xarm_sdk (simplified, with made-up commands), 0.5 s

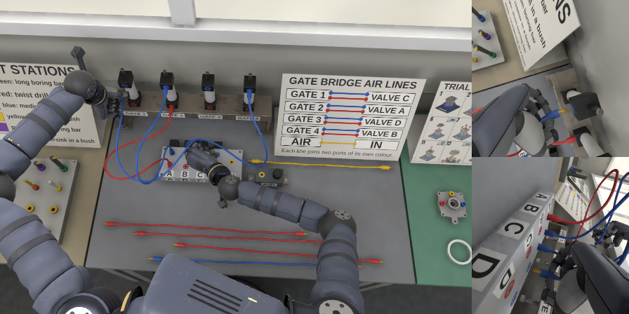R 601 93 77, 90 0 -43, 2 100 5, 1, tips 17 35 106, 19 57 108, 6 45 63, -10 43 55, -22 42 50. L 670 310 226, 41 -63 -66, 7 -70 71, 0, tips 17 -38 105, 19 -60 107, 7 -45 63, -10 -42 56, -22 -42 51. Base. Camera 82 -48 1191, 40 2 -92, 5 -100 0
right.set_servo_cartesian([600.5, 93.2, 76.6, 173.1, 64.6, 172.7])
right.set_gripper_position(13)
right.move_thumb(17.4, 34.6, 106.5)
right.move_index(19.0, 57.1, 108.0)
right.move_middle(6.4, 44.9, 62.5)
right.move_ring(-10.4, 43.2, 55.4)
right.move_little(-22.1, 41.9, 50.4)
left.set_servo_cartesian([670.1, 309.8, 226.0, 132.6, -14.2, 20.4])
left.set_gripper_position(0)
left.move_thumb(17.4, -38.3, 104.8)
left.move_index(18.7, -60.5, 106.6)
left.move_middle(6.6, -45.4, 62.6)
left.move_ring(-10.0, -42.3, 56.3)
left.move_little(-21.7, -41.5, 51.1)
base.move(0.0, 0.0, 0.0)

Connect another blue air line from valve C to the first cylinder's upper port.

right.set_servo_cartesian([598.9, 95.2, 68.0, 171.7, 65.0, 170.9])
right.set_gripper_position(0)
right.move_thumb(18.7, 45.2, 101.0)
right.move_index(20.5, 47.1, 102.6)
right.move_middle(6.4, 44.8, 62.6)
right.move_ring(-10.6, 43.0, 55.4)
right.move_little(-21.7, 41.9, 50.4)
left.set_servo_cartesian([680.8, 309.2, 227.1, 133.1, -12.3, 18.3])
left.move_thumb(19.7, -53.7, 94.2)
left.move_index(21.3, -44.1, 96.3)
left.move_middle(6.6, -45.4, 62.7)
left.move_ring(-10.2, -42.4, 56.1)
left.move_little(-21.3, -41.6, 51.0)
